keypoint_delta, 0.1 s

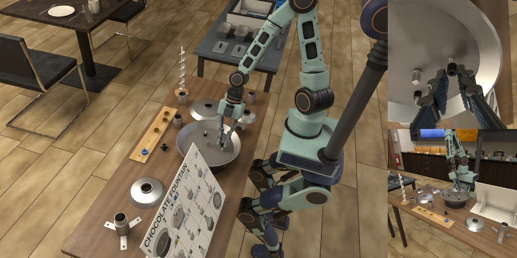R 159 943 913, -16 92 -36, 90 -1 -44, 17. Base. Camera 1777, 3 69 72, 100 -4 0

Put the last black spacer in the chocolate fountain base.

R498501498508503502500502506 B500500500
